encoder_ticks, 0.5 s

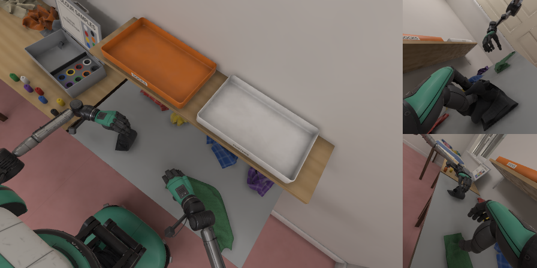R joints 72 68 -81 123 100 -29 -32, 430 -75 123, 12 32 -94, 32 88 34, 60, tips 15 9 124, 21 84 125, 4 85 125, -13 85 122, -28 86 110. L joints 21 45 -15 74 135 -73 -98, 499 244 60, 23 -71 -67, -20 63 -75, 4, tips 18 -35 124, 21 -55 127, 7 -54 127, -13 -49 123, -27 -49 109. Torso joints 224. Base. Camera 322 -179 978, 38 15 -91, 58 -81 11
2865,2825,1131,3442,3185,1720,1680,60,15,9,124,21,84,125,4,85,125,-13,85,122,-28,86,110,2291,2562,1882,2890,3582,1214,939,4,18,-35,124,21,-55,127,7,-54,127,-13,-49,123,-27,-49,109,224,0,0,2048

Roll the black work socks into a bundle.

2866,2825,1131,3442,3184,1720,1681,60,15,9,124,21,84,125,4,85,125,-13,85,122,-27,86,109,2133,2594,1978,2978,3627,1308,910,0,22,-79,100,18,-25,112,5,-39,118,-13,-47,122,-27,-50,109,224,0,0,2048
